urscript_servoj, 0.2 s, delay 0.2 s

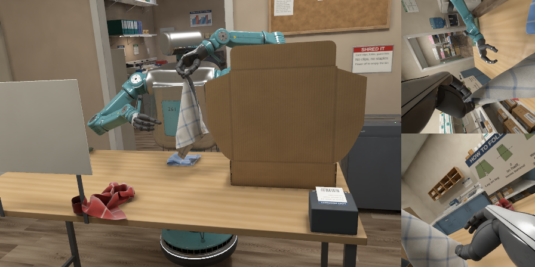R joints 46 41 -53 131 13 -38 126, 483 0 210, 14 97 -18, 99 -14 0, 40, tips 15 19 124, 21 74 125, 4 74 125. L joints -18 123 58 119 111 -35 -52, 508 159 413, 84 -2 -54, 6 100 4, 0, tips 14 -43 122, 21 -54 124, 4 -54 124. Torso joints 255. Base. Camera 1746 559 536, -93 -27 -27, -26 96 -7
servoj([0.8067, 0.7126, -0.9236, 2.2777, 0.2211, -0.6708, 2.1913]) # right
rq_move(148) # right
set_thumb([0.015, 0.019, 0.124]) # right
set_index([0.021, 0.074, 0.125]) # right
set_middle([0.004, 0.074, 0.125]) # right
servoj([-0.3127, 2.1544, 1.0152, 2.0757, 1.9380, -0.6033, -0.9058]) # left
rq_move(255) # left
set_thumb([0.014, -0.043, 0.122]) # left
set_index([0.021, -0.054, 0.124]) # left
set_middle([0.004, -0.054, 0.124]) # left
set_torso([0.255])
set_base([0.000, 0.000, 0.0000])

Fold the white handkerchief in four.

set_thumb([0.016, 0.019, 0.124]) # right
servoj([-0.4305, 2.1965, 1.1504, 1.9036, 2.2652, -0.8188, -1.2081]) # left
set_thumb([0.016, -0.047, 0.121]) # left
set_index([0.020, -0.051, 0.123]) # left
set_base([0.000, 0.000, 0.0001])
